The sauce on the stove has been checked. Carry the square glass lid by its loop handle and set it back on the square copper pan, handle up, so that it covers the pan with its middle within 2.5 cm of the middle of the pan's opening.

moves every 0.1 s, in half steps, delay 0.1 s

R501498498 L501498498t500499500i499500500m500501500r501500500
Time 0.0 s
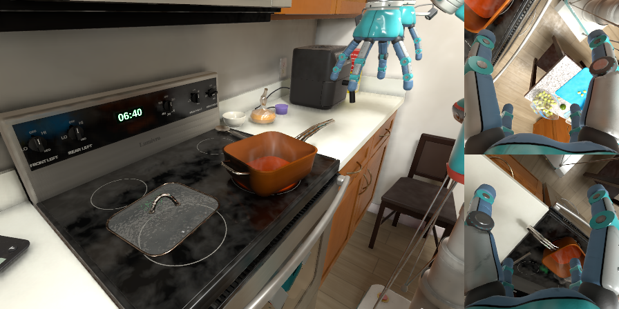C527 R620526463501600501429501430126t500427623i572500623m500572623r428500623e680486501 L572529389500600500571500570126t500573623i573500623m500427623r427500623e577495319

L496500498t500491500i491500500m500509500r509500500
L487506499t500488500i488500500m500512500r512500500
L470514498501498503500t500489500i489500500m500511500r511500500
L453524497501496507500t500492500i489500500m500511500r511500500e489524495
L435534493504496511500t500494500i496500500m500504500r504500500
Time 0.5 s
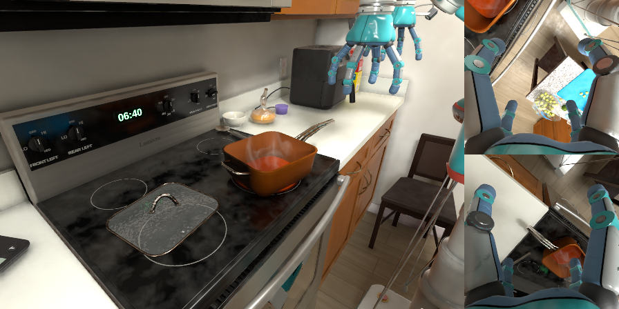C527 R620527463501600501429501430126t500427623i572500623m500572623r428500623e680486501 L567532389498600501571500571108t500561623i561500623m500439623r439500623e576496319

L422544494505494513500t500495500i496500500m500504500r504500500
L414546492504492515500t500495500i496500500m500504500r504500500
L414548492505490518500t500501500i492500500m500508500r508500500
L413548494506490520500t500489500i474500498m500526498r526500498
L413548494506490520500t500499500i499500500m500501500r501500500
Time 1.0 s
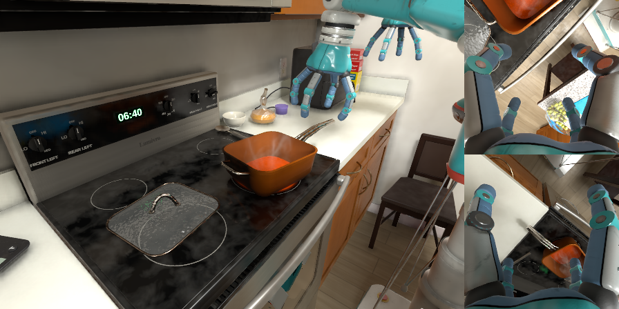C527 R620527463501600501429501430126t500427623i572500623m500572623r428500623e680486501 L545544388485599505565506576093t500555624i552500623m500448624r448500623e574502317

L414546492506490520500t500487499i485500498m500515498r515500498
L416546493505490522500t500504499i512500500m500488500r488500500
L416548493505490522500
L413548494508490521500t500507500
L415548495508490521500
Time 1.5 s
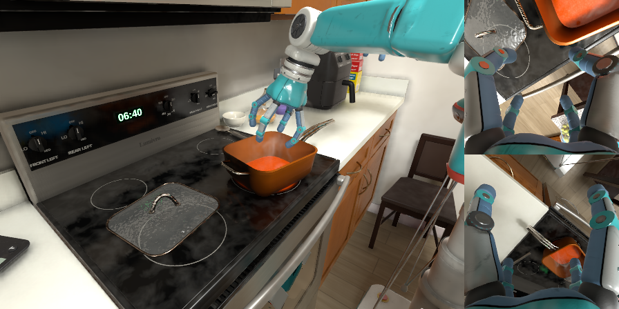C527 R620527463501600501429501430126t500427623i572500623m500572623r428500623e680486501 L523556386468595507556513582084t500550623i547500623m500453623r453500623e572505318

L415546495505488522500
L413548494506488520500
L413546494506490520500
L413546494507492518500e471518535
L412546496505492518500e469524539
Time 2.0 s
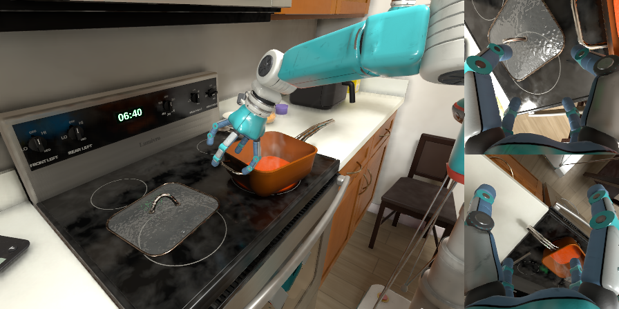C527 R620527463501600501429501430126t500427623i572500623m500572623r428500623e680486501 L496571385449586508543517588092t500553623i553500623m500447623r447500623e567505325

L412546496504492515500
L412544500505494513500
L419538499502496510500
L430532499502498505500
L448522499
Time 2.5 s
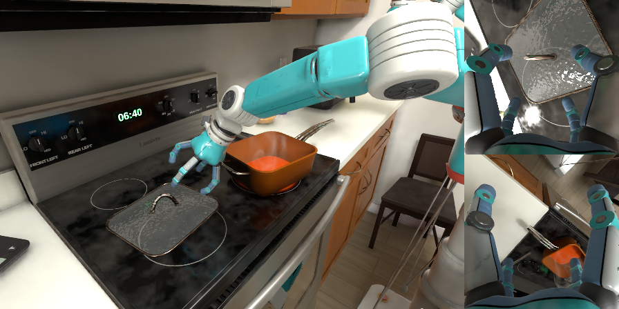C527 R620527463501600501429501430126t500427623i572500623m500572623r428500623e680486501 L472583385440579508536519591092t500553623i553500623m500447623r447500623e559512339

L466512498
L483504499
hold
hold
hold
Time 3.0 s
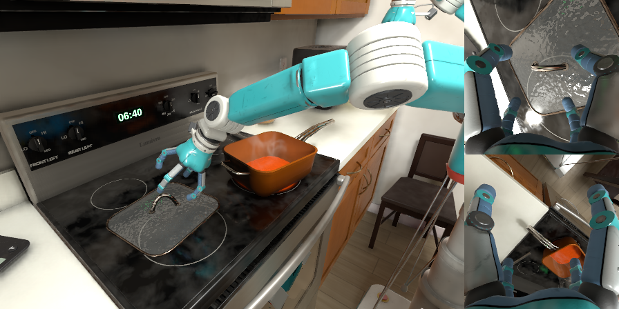C527 R620527463501600501429501430126t500427623i572500623m500572623r428500623e680486501 L466586385439579508536518591092t500553623i553500623m500447623r447500623e556517346

hold
hold
L501494498
hold
hold
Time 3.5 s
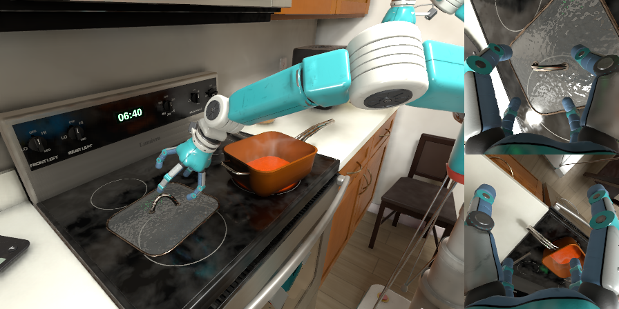C527 R620527463501600501429501430126t500427623i572500623m500572623r428500623e680486501 L466586385439579508536518591092t500553623i553500623m500447623r447500623e556517346

Lt500498500i499500500m500501500r501500500
L501500498t500489500i491500500m500509500r509500500
L497506497t500487500i488500500m500512500r512500500
L491518496t500490500i488500500m500512500r512500500
L485526495t500495500i488500500m500512500r512500500
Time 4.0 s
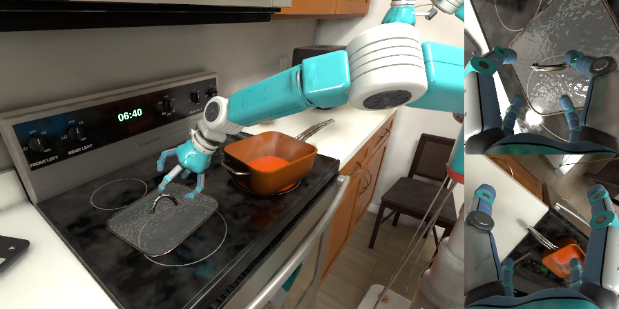C527 R620527463501600501429501430126t500427623i572500623m500572623r428500623e680486501 L465587385439579508536518591074t500543623i545500623m500455623r455500623e555518346

L479532497500498500500t500491500i488500500m500512500r512500500
L477534498t500489500i488500500m500512500r512500500
L479530497t500488500i488500500m500512500r512500500
L483522499t500487500i488500500m500512500r512500500
R503496499 L489514500t500487500i487500500m500513500r513500500
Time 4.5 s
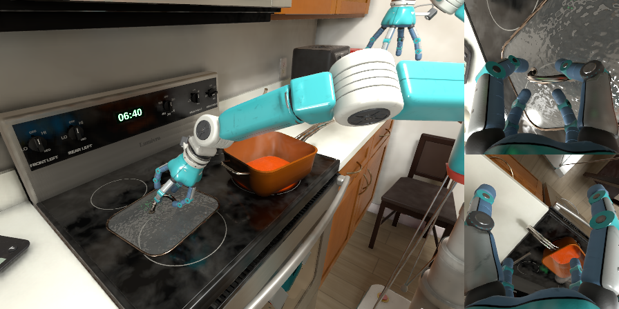C527 R620527463501600501429501430126t500427623i572500623m500572623r428500623e680486501 L459596384439579508535518592044t500529623i529500623m500471623r471500623e553526352

L493508501t500487500i487500500m500513500r513500500
Lt500487500i487500500m500513500r513500500
Lt500498499i497500498m500504498r503500498
Lt500498497i495500496m500507495r505500496
Lt500496495i491500493m500511492r508500494
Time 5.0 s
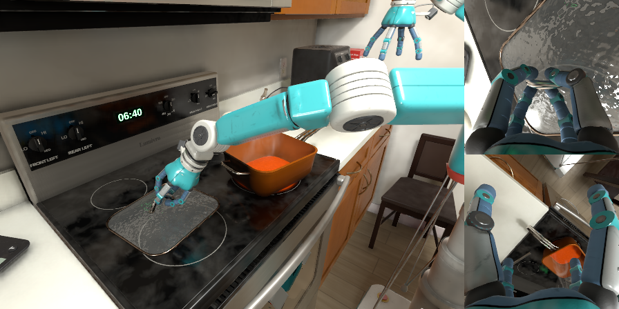C527 R620526463501600501429501430126t500427623i572500623m500572623r428500623e680486501 L458598384439579508535518592018t500515624i515500624m500483625r486500624e552529354

Lt500497497i494500496m500507496r505500497
Lt500496499i492500497m500508497r505500498
Lt500496499i491500497m500509497r503500499
Lt500495498i490500495m500510496r504500498
Lt500497499i493500497m500506498r501500500
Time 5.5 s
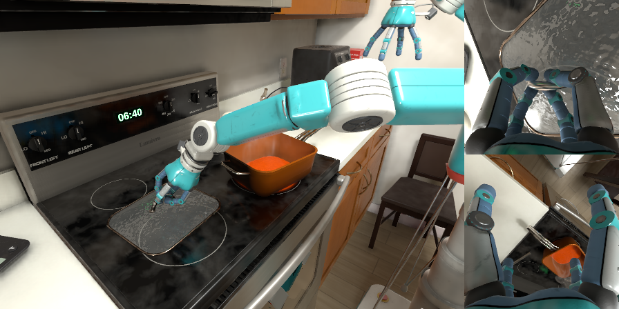C527 R620526463501600501429501430126t500427623i572500623m500572623r428500623e680486501 L458598385439579508535518592014t500513621i514500622m500485622r492500619e552530354

L503492499t500498499
hold
Lr502500499
hold
Lr503500498
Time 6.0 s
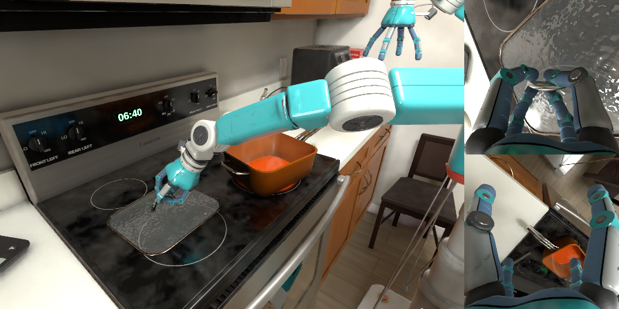C527 R620526463501600501429501430126t500427623i572500623m500572623r428500623e680486501 L458598385439579508535518592014t500513621i514500622m500485622r492500619e552529354

L501488498
L501482498m500507497r504500497
L503466499t500497499i491501496m500508496r505500497
L503450499i490501495m500509495r507500495
L503430497t500497499i490501495m500510495r508500495
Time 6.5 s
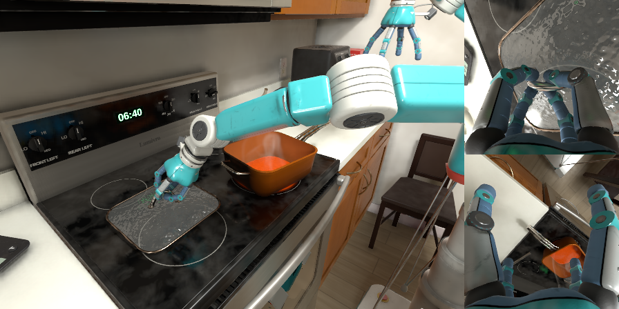C527 R620526463501600500429501430126t500427623i572500623m500572623r428500623e680486501 L458594385439579508536518592013t500512621i514500622m500486622r491500619e553528353

L503412499i490501495
L502408501502504501500r508500495
L504412502502506501500
L512424503500506500500e508462488
L521434512500506500500r508500495
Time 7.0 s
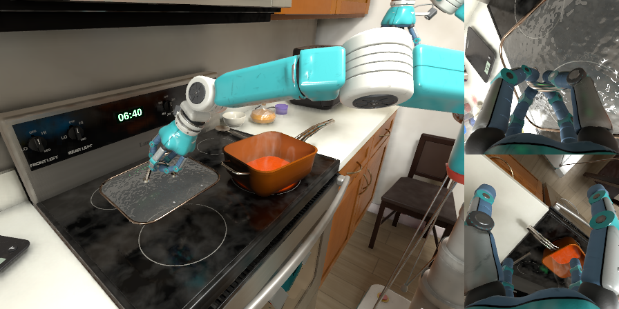C527 R620526463501600501429501430126t500427623i572500623m500572623r428500623e680486501 L458573385440579510538517591012t500511621i513500622m500486622r492500619e555519349

L535442520500506500500t500499499
L548452526500508500500r509500494
L560462533500510500500
L572472541500510500500t500499500
L582480548500512500500
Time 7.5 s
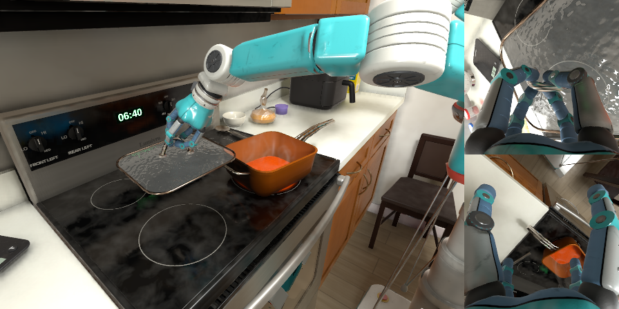C527 R620526463501600501429501430126t500427623i572500623m500572623r428500623e680486501 L470562392441579514545518588012t500511621i513500622m500486622r493500618e558509343

L588488553500514500500m500509496
L590492553502514501500
L592494554502514501500e511486485
L593496552501514498500e510484493
L593496552501514498500
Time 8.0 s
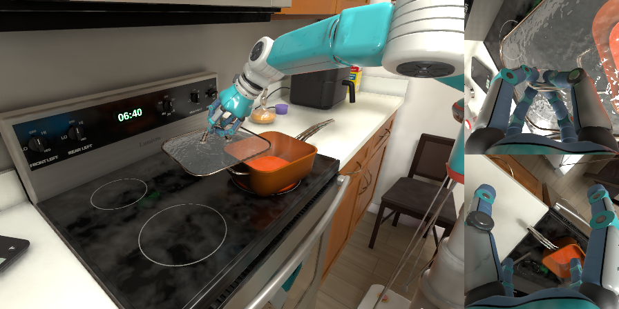C527 R620526463501600501429501430126t500427623i572500623m500572623r428500623e680486501 L493561406442579522555518582012t500511621i513500622m500486622r493500618e562505335

L590498553500512500500
L590496553500510500500
L590500553500508500500
L587506550500506500500
L575512542501504498500e494488532
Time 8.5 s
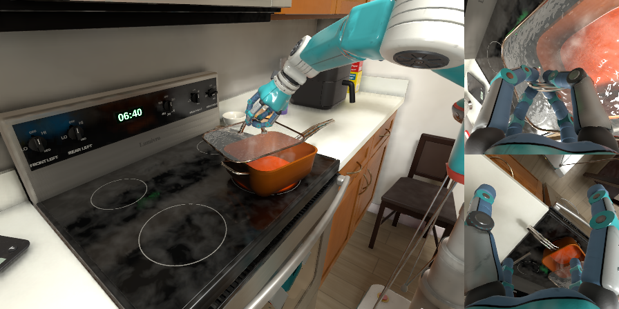C527 R620526463501600501429501430126t500427623i572500623m500572623r428500623e680486501 L517562421444579527562518576012t500511621i513500622m500486622r493500618e563502337

L560518533
L542516523
L527510512
L515504505
L508500501
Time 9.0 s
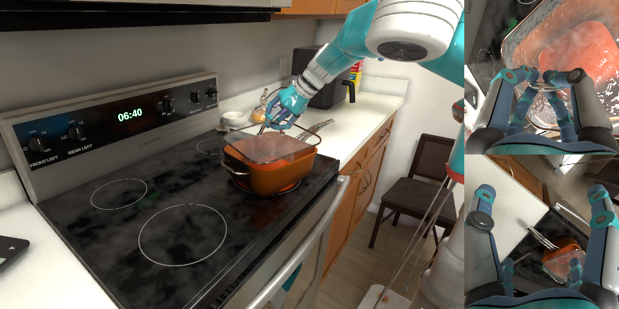C527 R620526463501600501429501430126t500427623i572500623m500572623r428500623e680486501 L529567428445579528563518575012t500511621i513500622m500486622r493500618e561501345

hold
hold
hold
hold
hold
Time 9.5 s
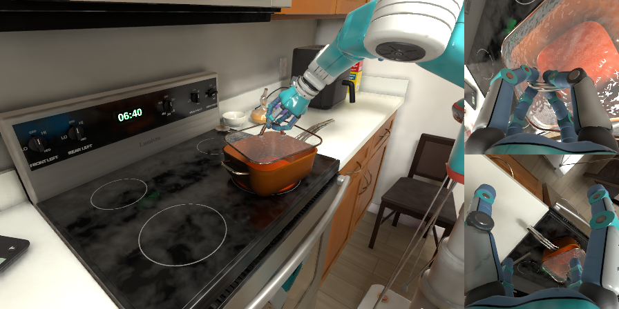C527 R620526463501600500429501430126t500427623i572500623m500572623r428500623e680486501 L529567428445579528564518575012t500511621i513500622m500486622r493500618e561501345

hold
L502496496
hold
hold
hold
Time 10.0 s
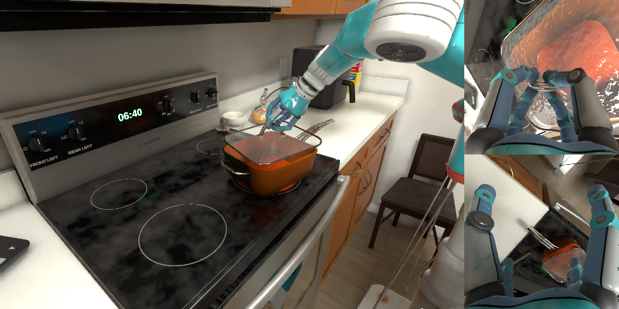C527 R620526463501600500429501430126t500427623i572500623m500572623r428500623e680486501 L529567428445579528563518575012t500511621i513500622m500486622r493500618e561501345

L500496496500498500500
L497498492500494500500
L497506492500490500500m500508496
L500512496499488502500
L503518499499490502500
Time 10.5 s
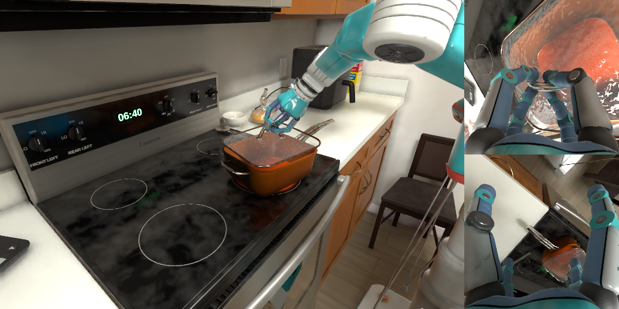C527 R620526463501600501429501430126t500427623i572500623m500572623r428500623e680486501 L528569427444579525560518578012t500511621i513500622m500486622r493500618e561502346

L504518500i490500494
L505514498
L505508498i490500495
hold
L503498499501500498500
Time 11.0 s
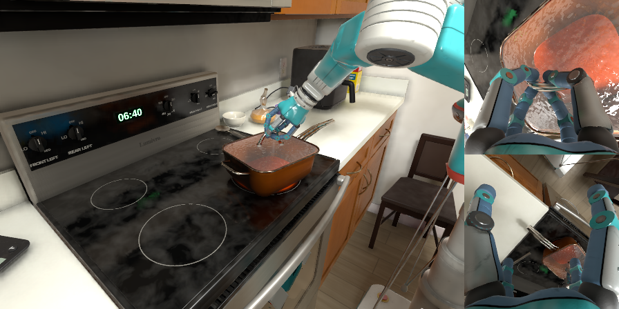C527 R620526463501600501429501430126t500427623i572500623m500572623r428500623e680486501 L528574427443579523557518580012t500511621i514500622m500486622r493500618e559503348

Lr508500495
Li489500495
Li492500496m500506497r506500496
Lt500499500i497500499m500502499r502500499
L503496497t500501500i501500500m500499500r499500500
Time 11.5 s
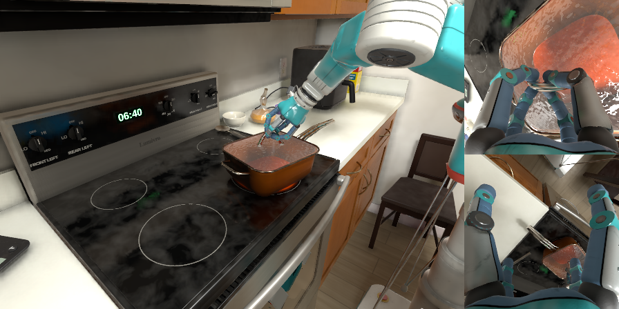C527 R620526463501600501429501430126t500427623i572500623m500572623r428500623e680486501 L528574427443579523557518580012t500511621i514500622m500486622r493500618e559503348

L503492497t500503500i502500500m500498500r498500500
L502488496t500504500i503500500m500497500r497500500
L504484495t500505500i504500500m500496500r496500500
L507478494t500513501i514500500m500486500r484500502
L511468490t500514502i513500501m500487501r480500503
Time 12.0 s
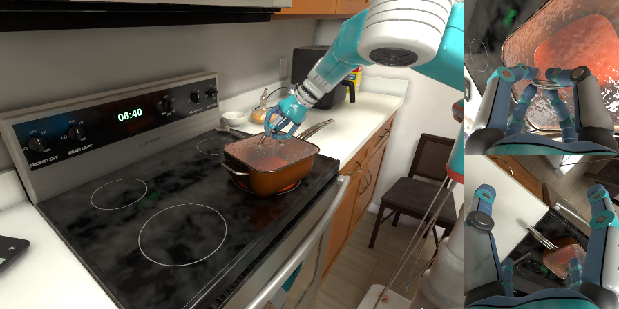C527 R620526463501600500429501430126t500427623i572500623m500572623r428500623e680486501 L528572426443579523557518580019t500516621i517500622m500483622r488500620e560503347

L514452484t500512501i510500501m500490501r480500503e514482478
L517434477t500506501r491500502e520478465
L521424472t500502500r498500501e522480460
L522426475i501500500
L519436478
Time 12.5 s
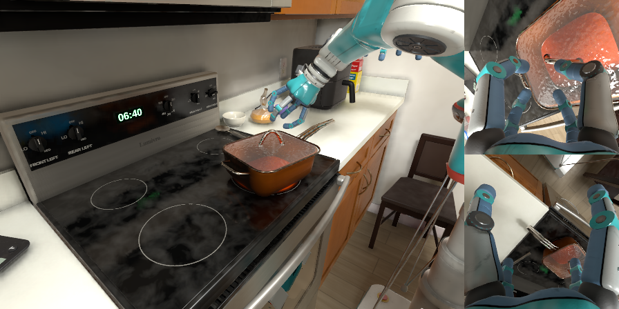C527 R620526463501600500429501430126t500427623i572500623m500572623r428500623e680486501 L533557421443579523557517580046t500530623i529500623m500471623r469500623e564499340

L513452486
L509472491
L504486495
hold
hold
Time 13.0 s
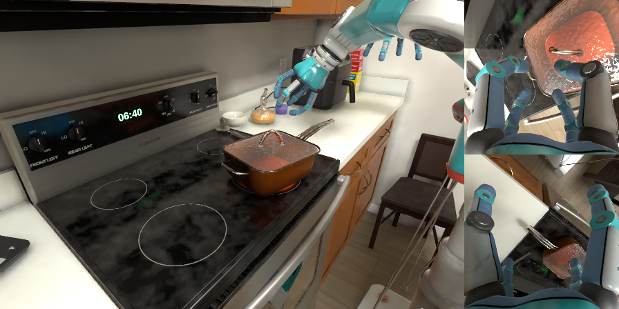C527 R620526463501600501429501430126t500427623i572500623m500572623r428500623e680486501 L535549418444579523557518580046t500530623i529500623m500471623r470500623e566497334

hold
hold
hold
L500498500
hold
hold
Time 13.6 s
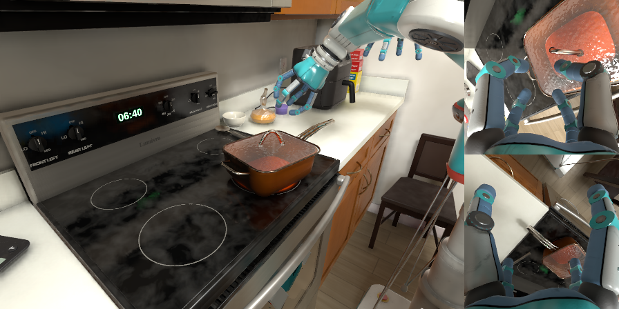C527 R620526463501600501429501430126t500427623i572500623m500572623r428500623e680486501 L535549418443579523557518580046t500530623i529500623m500471623r470500623e566497335

L501498498
hold
hold
hold
hold
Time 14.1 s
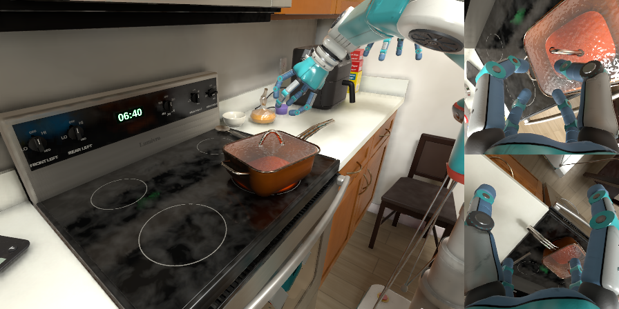C527 R620526463501600501429501430126t500427623i572500623m500572623r428500623e680486501 L535549418443579523557518580046t500530623i529500623m500471623r470500623e566497335

hold
hold
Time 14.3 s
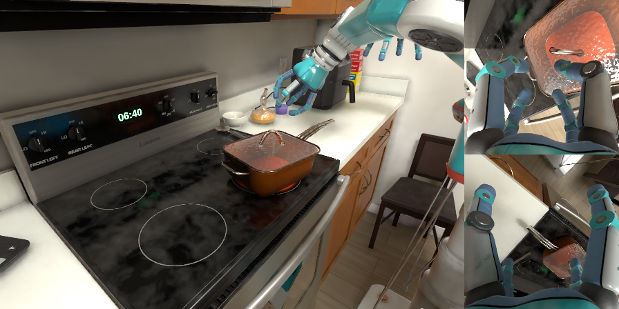C527 R620526463501600501429501430126t500427623i572500623m500572623r428500623e680486501 L535549418443579523557518580046t500530623i529500623m500471623r470500623e566497335

hold
hold
hold
hold
hold
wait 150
done
